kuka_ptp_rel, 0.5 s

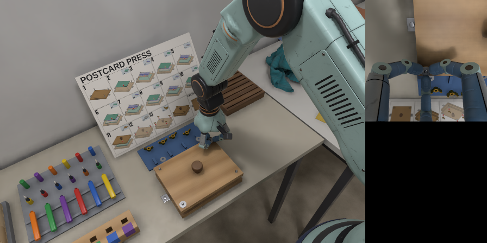R joints -8 46 103 -2 27 -57, 486 73 835, -1 0 -100, 40 92 0, 14, tips 0 -15 132, 12 7 132, -14 8 132. Torso joints 319. Base. Camera 0 334 1559, 63 -22 -75, -42 -90 -8

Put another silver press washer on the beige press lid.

PTP_REL {A1 -0.01, A2 0.24, A3 -0.02, A4 -0.02, A5 -0.22, A6 0.03}
GRIP(10.4)
SET_thumb({thumb_x 0.0, thumb_y -1.2, thumb_z 0.7})
SET_index({index_x 1.7, index_y -0.3, index_z 1.1})
